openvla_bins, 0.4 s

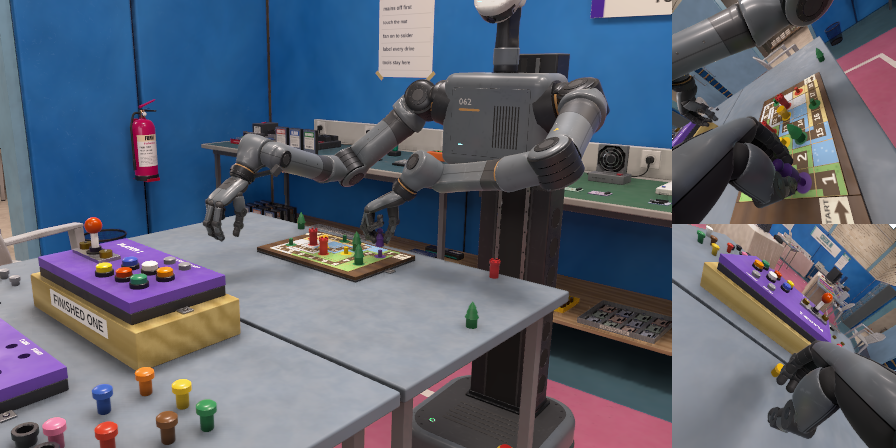R -266 21 1545, -1 97 25, -72 17 -67, 31, tips 17 23 124, 26 71 124, 6 71 125, -13 40 66. L 116 35 1638, -2 97 25, 94 10 -31, 14, tips 16 -31 124, 25 -63 125, 6 -61 124, -14 -43 56. Base. Camera 511, 0 -97 -25

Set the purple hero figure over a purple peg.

80 161 85 127 158 132 84 128 128 128 128 128 128 128 128 128 128 128 128 128 128 128 128 128 128 0 128 128 128 128 129 127 128 129 128 128 128 128 128 128 128
